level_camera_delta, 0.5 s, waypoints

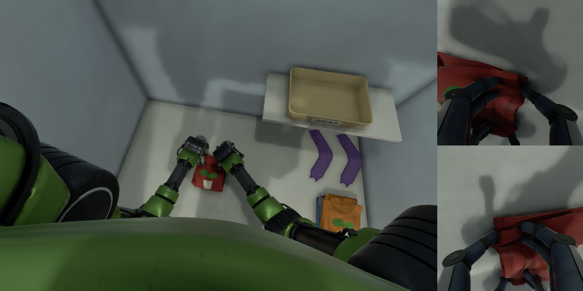R 26 943 315, -7 99 -11, -23 -13 -96, 36, tips 0 -27 145, 12 26 147, -12 26 147. L -82 942 338, 4 99 -13, 8 13 99, 36, tips 0 27 146, 12 -26 147, -12 -26 146. Base. Camera 967, 0 92 39, 100 0 0

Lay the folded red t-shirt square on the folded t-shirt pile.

R500506500500500500501t500500500i500500500m500500500 L500506500500500500501t500500500i500499500m500499500 B500500500
